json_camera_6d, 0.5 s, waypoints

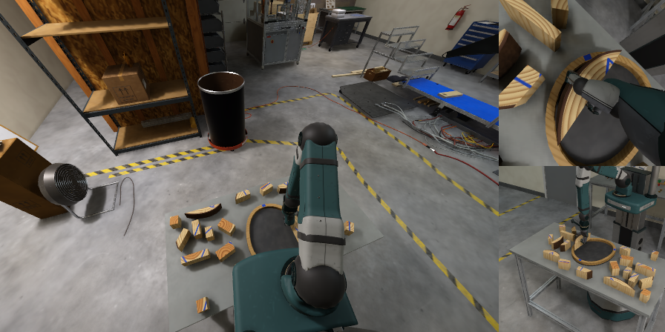R 197 274 957, -15 8 98, 20 98 -5, 0, tips 80 73 79, 23 52 77, 5 52 80. Base. Camera 976, 0 -65 -76
{"arm": {"position": [0.197, 0.274, 0.957], "rotation": [0.967, -0.193, 0.166, 0.203, 0.978, -0.049], "gripper": 0.000, "thumb": [0.080, 0.073, 0.079], "index": [0.023, 0.052, 0.077], "middle": [0.005, 0.052, 0.080]}, "base": [0.000, 0.000, 0.000]}

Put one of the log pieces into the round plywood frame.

{"arm": {"position": [0.202, 0.291, 0.978], "rotation": [0.967, -0.192, 0.167, 0.203, 0.978, -0.050], "gripper": 0.000, "thumb": [0.071, 0.079, 0.079], "index": [0.022, 0.052, 0.076], "middle": [0.005, 0.052, 0.080]}, "base": [0.000, 0.000, 0.000]}
